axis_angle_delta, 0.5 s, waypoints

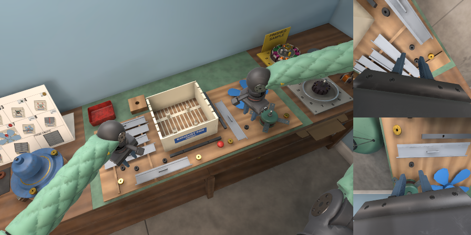R 468 -490 113, 0 0 -100, 96 -29 0, 34. L 732 -23 107, 0 0 -100, -11 99 0, 34. Base. Camera 289 65 879, 45 -38 -81, -75 -65 -11

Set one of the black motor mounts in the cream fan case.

right position: -0.1 0.1 -3.6; rotation: -0.03 -0.22 -0.98 0.9
left position: 0.0 -0.1 -3.0; rotation: -0.07 -0.11 0.99 0.5
